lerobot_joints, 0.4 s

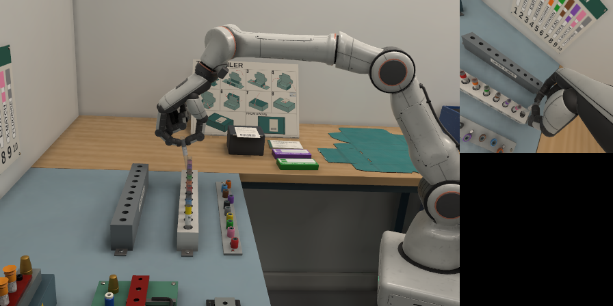R joints -6 25 66 -11 71 -39, 737 122 123, -12 -5 -99, 91 38 -14, 0, tips 25 51 154, 26 80 156, 9 63 90, -14 59 80, -31 59 73. Torso joints 337. Camera 268 1183 514, 29 -90 -33, -95 -32 6
{"j1.pos": -6.2, "j2.pos": 25.1, "j3.pos": 66.2, "j4.pos": -10.7, "j5.pos": 71.4, "j6.pos": -38.8, "grip.pos": 0, "thumb_x.pos": 24.8, "thumb_y.pos": 51.1, "thumb_z.pos": 154.0, "index_x.pos": 25.9, "index_y.pos": 79.7, "index_z.pos": 156.3, "middle_x.pos": 9.1, "middle_y.pos": 62.6, "middle_z.pos": 90.1, "ring_x.pos": -13.9, "ring_y.pos": 59.2, "ring_z.pos": 80.2, "little_x.pos": -31.0, "little_y.pos": 58.9, "little_z.pos": 72.5, "t1.pos": 337.0}

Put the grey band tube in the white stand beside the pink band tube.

{"j1.pos": -6.1, "j2.pos": 25.1, "j3.pos": 66.5, "j4.pos": -11.2, "j5.pos": 71.9, "j6.pos": -39.0, "grip.pos": 0, "thumb_x.pos": 25.6, "thumb_y.pos": 57.6, "thumb_z.pos": 151.7, "index_x.pos": 26.8, "index_y.pos": 73.9, "index_z.pos": 153.6, "middle_x.pos": 9.1, "middle_y.pos": 63.3, "middle_z.pos": 88.9, "ring_x.pos": -14.8, "ring_y.pos": 60.5, "ring_z.pos": 79.5, "little_x.pos": -30.7, "little_y.pos": 59.3, "little_z.pos": 71.7, "t1.pos": 337.0}
